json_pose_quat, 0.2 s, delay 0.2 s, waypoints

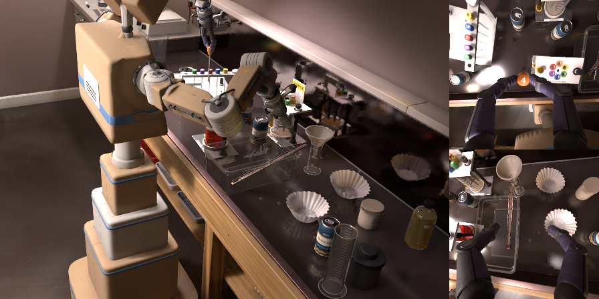R 415 -421 308, 54 17 -82, 3 -98 -19, 84, tips 0 -51 146, 0 50 146. L 419 149 388, 21 0 -98, -1 -100 0, 16, tips 0 15 146, 0 -17 146. Base. Camera -508 -1605 1059, 44 74 -50, 88 -47 7
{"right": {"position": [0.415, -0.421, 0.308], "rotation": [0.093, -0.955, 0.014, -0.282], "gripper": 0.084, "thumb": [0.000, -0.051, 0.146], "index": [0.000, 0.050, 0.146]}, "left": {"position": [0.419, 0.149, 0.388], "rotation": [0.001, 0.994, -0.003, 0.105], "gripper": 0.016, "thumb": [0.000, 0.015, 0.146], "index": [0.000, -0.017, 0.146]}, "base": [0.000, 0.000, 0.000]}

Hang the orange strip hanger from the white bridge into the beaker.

{"right": {"position": [0.415, -0.420, 0.309], "rotation": [0.090, -0.955, 0.013, -0.283]}, "left": {"position": [0.419, 0.150, 0.389], "gripper": 0.001, "thumb": [0.000, -0.001, 0.138], "index": [0.000, 0.007, 0.135]}, "base": [0.001, -0.021, 0.002]}
